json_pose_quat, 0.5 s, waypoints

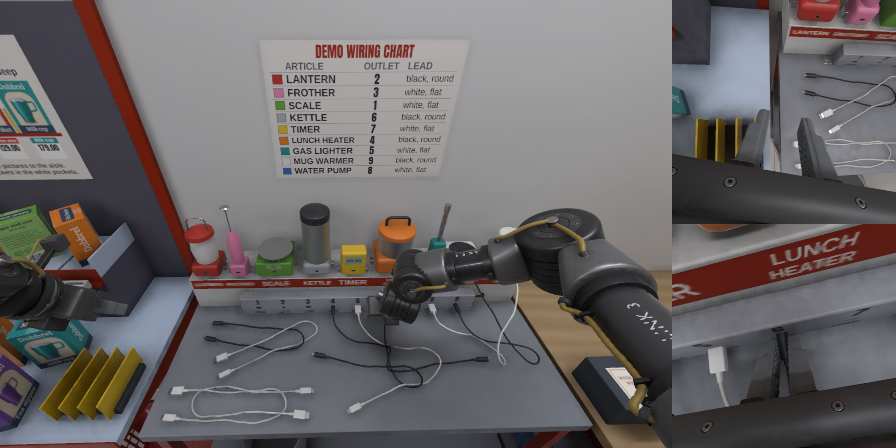R 629 -162 41, 56 -2 -83, -3 -100 1, 10. L 501 406 249, 50 -13 -86, -25 -97 0, 30. Base. Head -3 36. Camera 133 -5 694, 81 -4 -58, -5 -100 0
{"right": {"position": [0.629, -0.162, 0.041], "rotation": [0.008, 0.957, -0.013, 0.290], "gripper": 0.010}, "left": {"position": [0.501, 0.406, 0.249], "rotation": [0.034, 0.956, -0.119, 0.267], "gripper": 0.030}, "base": [0.000, 0.000, 0.000], "head": [-0.052, 0.628]}

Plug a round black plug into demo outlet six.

{"right": {"position": [0.629, -0.162, 0.042], "rotation": [0.008, 0.956, -0.013, 0.295], "gripper": 0.021}, "left": {"position": [0.504, 0.406, 0.247], "rotation": [0.034, 0.956, -0.119, 0.266]}, "base": [0.001, 0.000, 0.001]}
